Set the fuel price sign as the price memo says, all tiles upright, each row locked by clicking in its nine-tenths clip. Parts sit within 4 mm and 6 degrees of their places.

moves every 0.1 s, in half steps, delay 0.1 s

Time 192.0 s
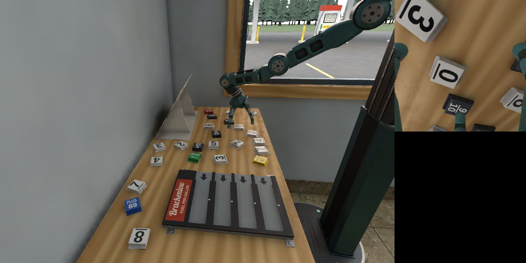C527 R553626527500600500402500520148t500416653i573542653m427542653e592544505

hold
R485496506503502507500t500506500i495497500m505497500
R460490518509506518500t500512500i490494500m510494500
R437480527514512531500t500511500i490494500m510494500
R422466531517518543500t500509500i491495500m509495500
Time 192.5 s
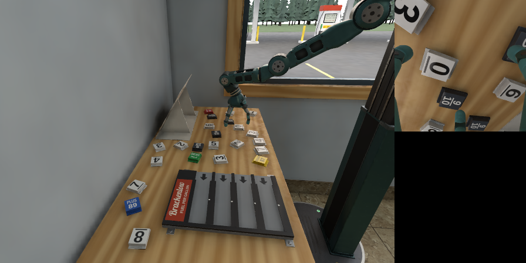C527 R547625530491599505403490523134t500425653i565538653m435538653e592545505

R420450527514528552500t500506500i491495500m509495500
R425428517508538557500t500505500i491495500m509495500
R436414502496550555500t500505500i491495500m509495500
R449410486481562550500t500507500i497498500m503498500
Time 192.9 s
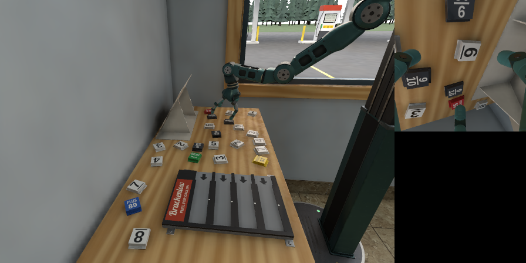C527 R527609535454586521428450548109t500434653i553531653m447531653e601555502

R459410473464570540500t500508500i497498500m503498500
R468412461452572525500t500499500i496498500m504498500
R468410457448570514500t500509500i481489498m519489498
R465404456450564505500t500501500i499500500m501500500
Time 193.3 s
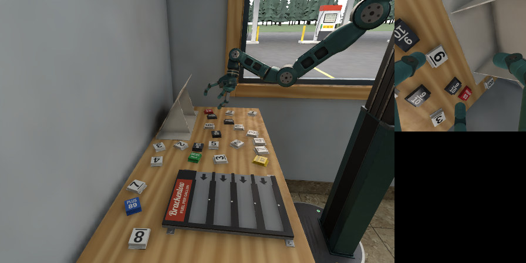C527 R520591529447582523471457586100t500438653i549528653m451528653e602557502

R460396458456556498500t500507500i496498500m504498500
R454394464464550495500t500499499i509505500m491505500
R449394469471546497500
R443394471475542497500
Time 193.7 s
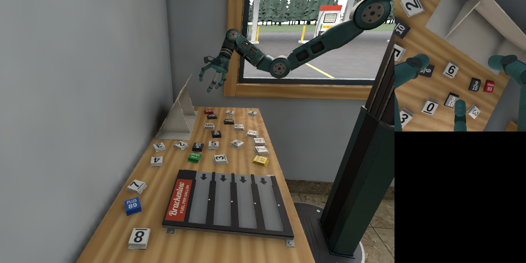C527 R510565519458589517515488598094t500443652i547527653m453527653e590543504

R440396474478540498500
R438398475483538500500
R435398478486536501500
R434398479487534501500
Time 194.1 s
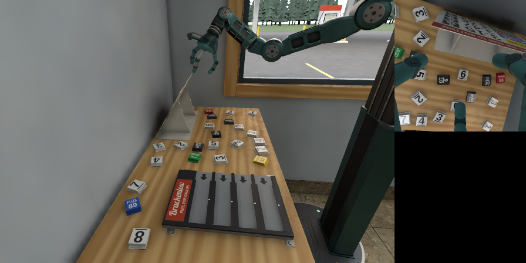C527 R498546514463592516540500592098t500443652i549529652m451529652e581529503

R439408481489530500500
R454430486492524501500
R471456492494514502500
R487480499499506503500
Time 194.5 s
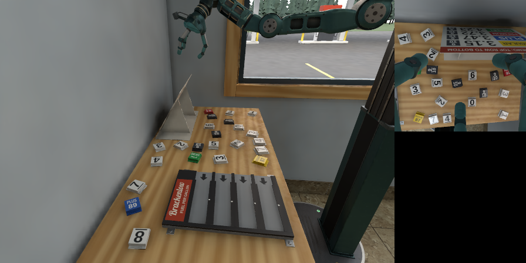C527 R486527510467593515559508580098t500443652i549529652m451529652e573501499

hold
hold
hold
hold
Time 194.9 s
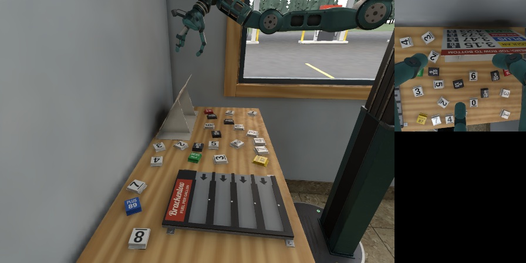C527 R485527510467593516559508580098t500443652i549529652m451529652e573501499

R524506484497502499500
R550514468496504495500
R568534454495506493500
R580550447494506491500
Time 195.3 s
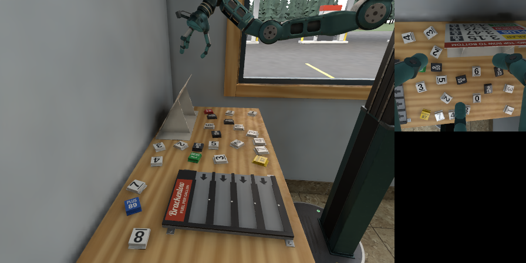C527 R494530504469594514562509578098t500443652i550529652m450529652e575516496

R584568445494506491500
R580578447494508491500
R577588450494508490500
R574594454494506490500
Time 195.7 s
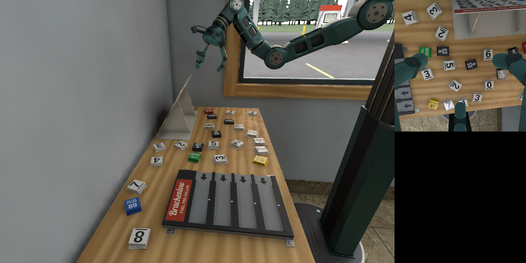C527 R512547493475596512566508575098t500443652i550529652m450529652e584540490

R570598455494506491500
R569598456494506491500
R566600455494506491500
R565600457495506493500
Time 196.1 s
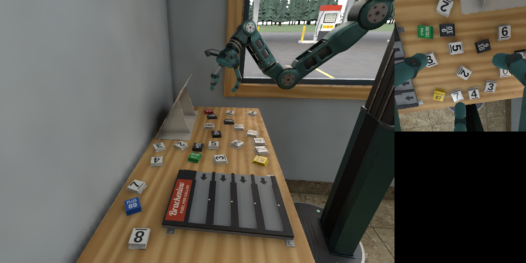C527 R527568483481598509570508571098t500443652i550529652m450529652e598559484

R565600457497506493500
R564600460497506493500
R565598457495506493500
R567598457495506493500
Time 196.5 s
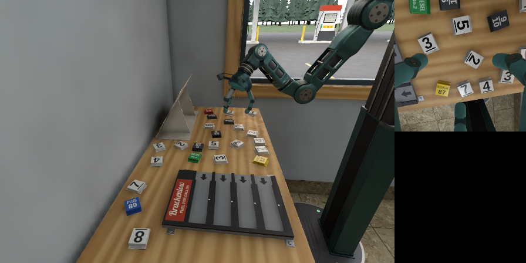C527 R542590473486599507573506568098t500443652i550529652m450529652e617572478

R569596456495506493500
R570594455495506493500
R573590452494506491500
R577586450496506491500
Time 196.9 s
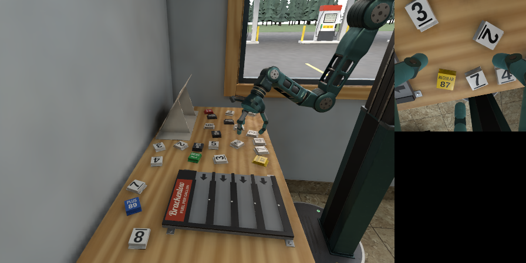C527 R558611463492600504577504564098t500443652i550529652m450529652e637579475

R582576446496506491500
R587566442494508491500
R577544450495508493500
R560522461496506495500
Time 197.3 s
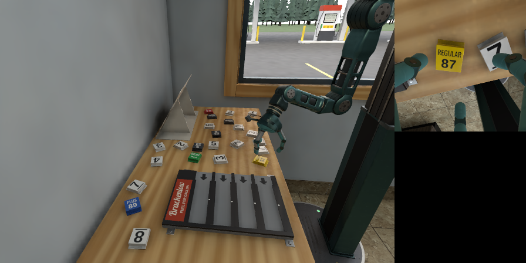C527 R574625452498600502580501560098t500443652i550529652m450529652e651581475

R534508478
hold
R500500500499500498500
R498500501
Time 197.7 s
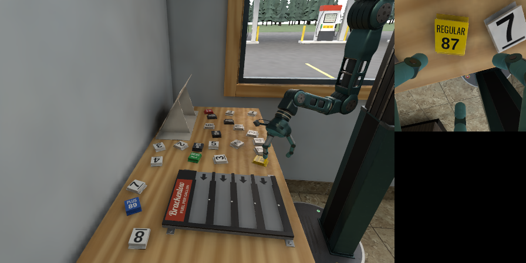C527 R580626448499600500581500558098t500443652i550529652m450529652e658581476

hold
B505500500
B514500500
B526500501
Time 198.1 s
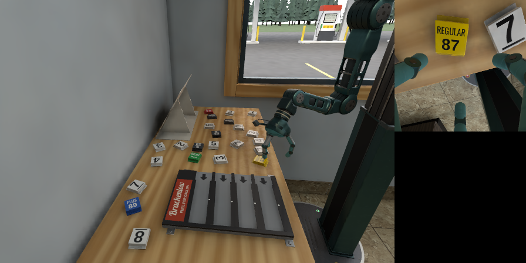C527 R579626449500600500581500558098t500443652i550529652m450529652e656581476

B538500502
B547500502
B555500502
B560500502
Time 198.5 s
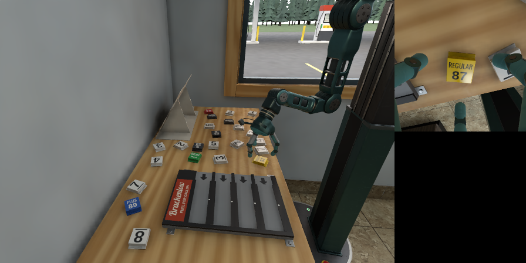C527 R558626452500600500581500559098t500443652i550529652m450529652e635581480

B563500502
B564500502
B562500502
B558500502
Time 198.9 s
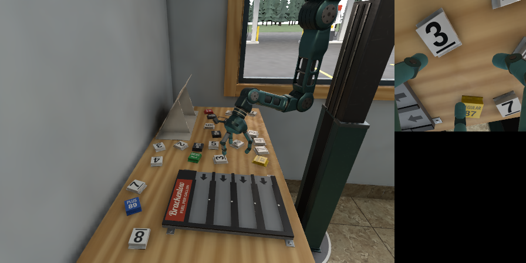C527 R531626457500600500581500559098t500443652i550529652m450529652e608581486

B552500502
B544500502
B534500502
B523500501
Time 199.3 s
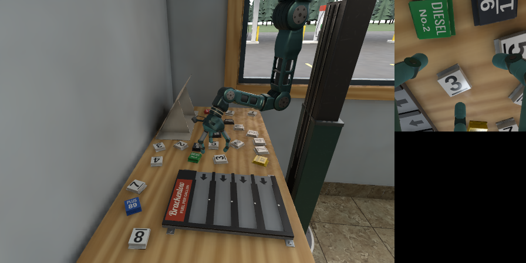C527 R513627461500600500580500560098t500443652i550529652m450529652e591581489

B511500500
B509500503
B519500509
B533501516
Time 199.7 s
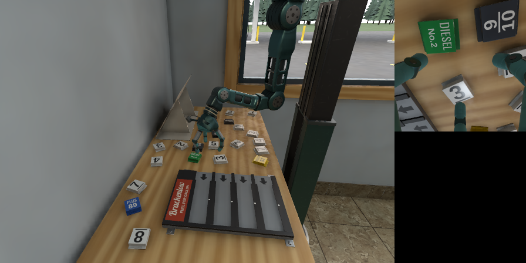C527 R508626461500600500580500560098t500443652i550529652m450529652e584581490

B539501520
B536501517
B523500510
hold
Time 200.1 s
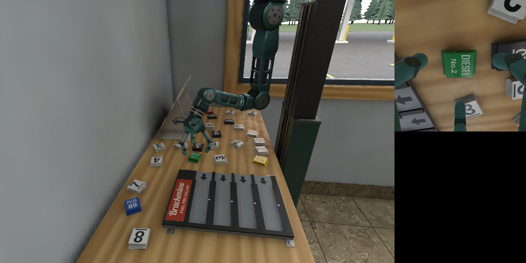C527 R490627458501600500576499565098t500443652i550529652m450529652e567581492

hold
hold
hold
hold
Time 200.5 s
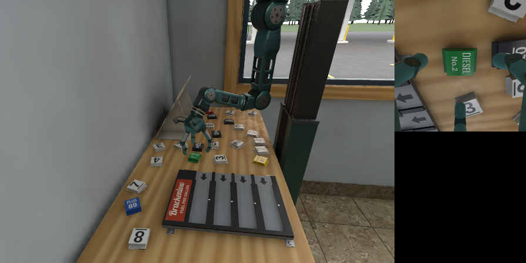C527 R494626458499600500576500564098t500443652i550529652m450529652e568581492

hold
hold
hold
hold
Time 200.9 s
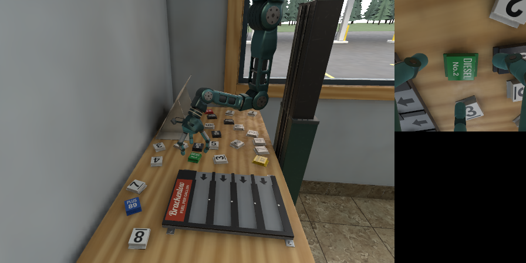C527 R492627458500600500576500564098t500443652i550529652m450529652e567581492

hold
R502530499500498500500t500506500i495497500m505497500
R506556498t500512500i490494500m510494500
R508550500t500513500i489494500m511494500
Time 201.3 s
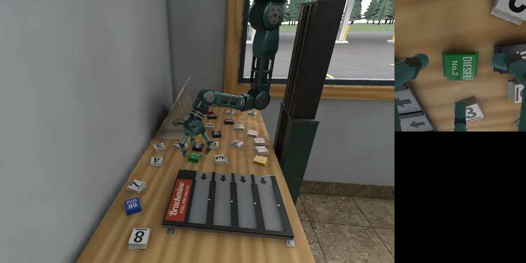C527 R494631458500600500576500565092t500446652i547527652m453527652e568581492

R506530500t500512500i490494500m510494500
R504514499t500511500i490494500m510494500
Rt500511500i490494500m510494500
Rt500511500i490494500m510494500
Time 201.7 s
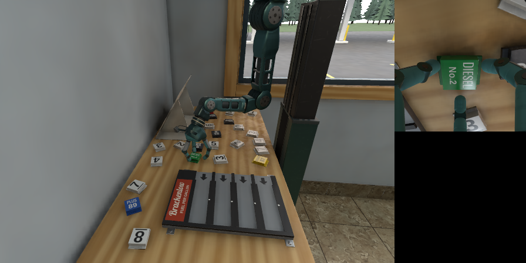C527 R495637458500600500576500565059t500463652i533519652m467519652e570581493

R498500501t500505500i496498500m510494500
Rt500502499i497498499m502499499
Rt500506498i490494497m505497498
Rt500511496i484491494m509495495
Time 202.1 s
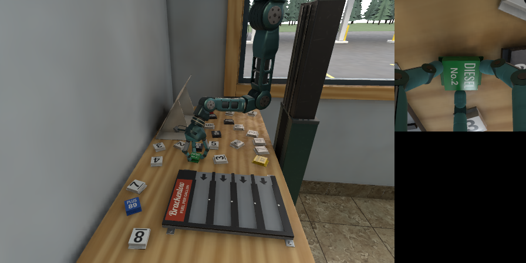C527 R494636458500600500576500565051t500465653i532519653m475515652e570581493

Rt500513496i483490494m510494495
R499496498500498500500m508495496
R504474493500494500500m507496497
R513452481500486500500
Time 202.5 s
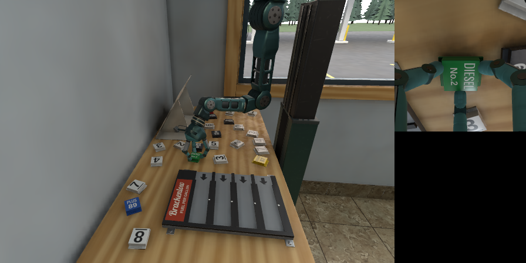C527 R495636458500600500575500566048t500465652i531518652m477513650e570581493

R535448458500468500500
R555456435500448500500
R571474424499436498500
R578492422499430498500
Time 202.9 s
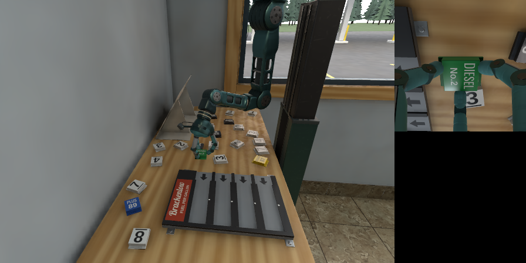C527 R503625447499600500553500585048t500465652i531518652m477513650e570581493

R583500424499428498500
R587502427499428498500
R593500434499428498500
R597500441499428498500
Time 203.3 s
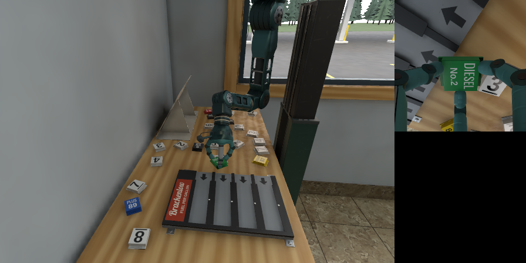C527 R522625431499600501501499600048t500465652i531518652m477513650e569581494

R599500449498426499500
R604502456499426498500
R606502465499428498500
R605506474499430498500
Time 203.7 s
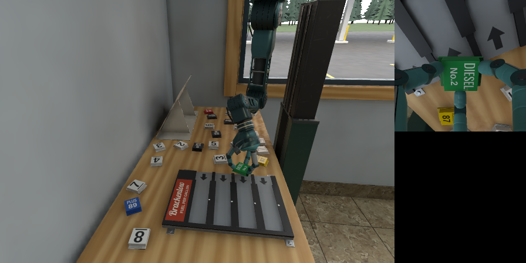C527 R547625419498600500443499582048t500465652i531518652m477513650e566581492

R583514485499444498500i484489494m506496498
R556520493499462496500i484489494
R529516499499482496500i484489494
R509506501499494498500i485489494
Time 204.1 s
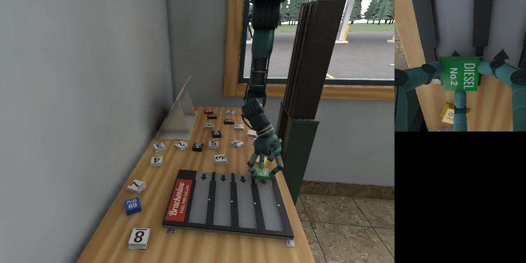C527 R561628417499600499421500561049t500465652i531518652m476514650e566581491

Ri485489494
Ri485489494
R499502498i485489494
R500516500498500499500i485489494
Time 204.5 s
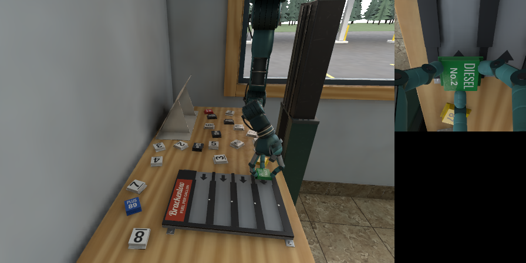C527 R561629417499600499420500560048t500465652i531518652m476514650e566581491

R501528504t500513496i485489494
R503524503498500499500i485489494
R504514501i485489494
R506508500i485489495
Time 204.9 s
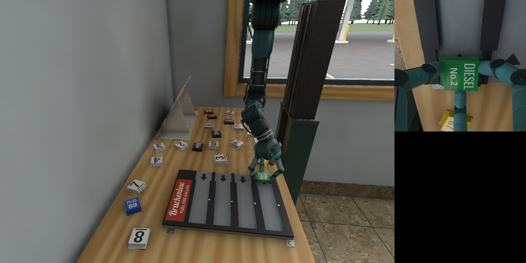C527 R561633418500600497420502560048t500465652i531518652m476514650e566581493

R506504500i485489495
R504500499i485489495
Ri485489494
Ri485488494
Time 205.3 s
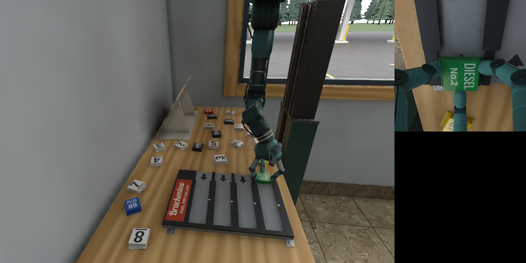C527 R562634418500600498420501560048t500466652i531518652m476514650e566581493

Ri485488494
Rt500509497i489491496m505497498
R501500498t500503499i496497499m502499500
R501500496t500499500i501500500m499500500
R501500496t500499500m499501500
R499500496t500498500i501501500m498501500
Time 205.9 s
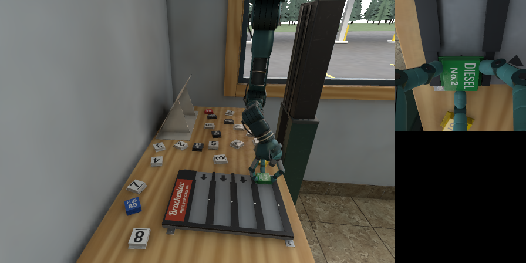C527 R562634417500600498420502560051t500464652i533519652m476514651e566581493

R498500494t500498500i501501500m498501500
R498498492498500501500t500494500i504503500m493504501
R495496478490500501500t500494500i505503500m491505501
R493496462482500503500t500496500i503502500m491505501
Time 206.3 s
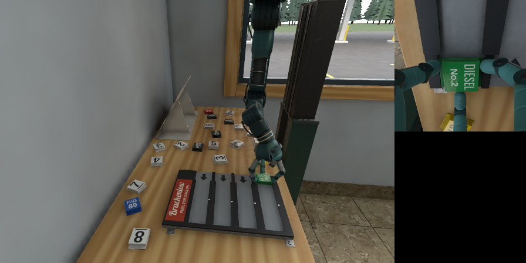C527 R561633415500600494420503560062t500459652i537521652m470518651e566581492

R492498448486500502500i500500501
R491500438i499499500m497502501
R491500436
R493500444
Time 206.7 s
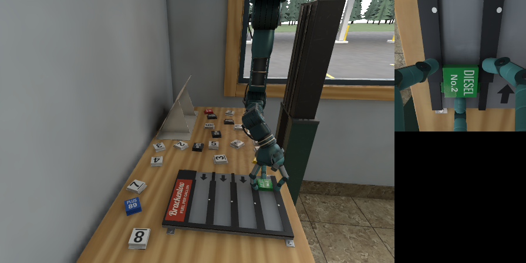C527 R559633403499599488420506560068t500458652i537521653m464521652e564581486

R496498468
hold
hold
hold
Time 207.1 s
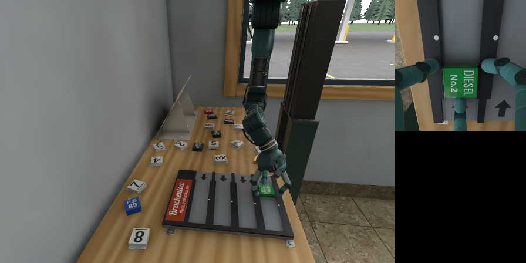C527 R559633397499599488420506560068t500458652i536521652m463521653e562580479

R500500500
hold
R499502498
hold
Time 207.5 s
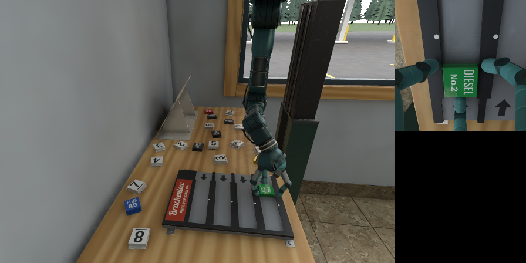C527 R559633398499599488420506560068t500458652i536521652m464521653e562580479

R500500500
hold
hold
R501478510500502500500t500494500i505503500m495503500
